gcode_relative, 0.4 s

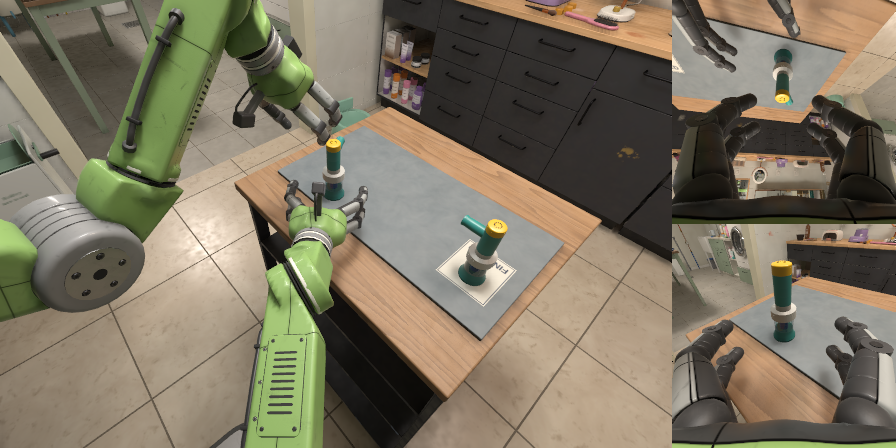R 500 240 84, 71 65 -27, 67 -74 -1, 114, tips 18 -65 147, 18 65 147, -18 61 147, -18 -60 147. L 503 291 220, 49 11 -86, -22 98 0, 60, tips 19 38 147, 18 -38 147, -18 -37 146, -18 38 147. Base. Camera 211 -125 528, 43 51 -75, 76 -65 0

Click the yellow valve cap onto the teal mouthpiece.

T1 G91 G1 X-1.5 Y-1.5 Z-0.1 A0.0 B0.0 C0.0 S105.5
T1 M100 (thumb) 0.0 2.4 0.1
T1 M100 (index) 0.0 -2.9 -0.9
T2 G91 G1 X-9.4 Y-2.4 Z-11.7 A0.0 B0.0 C0.0 S60.0
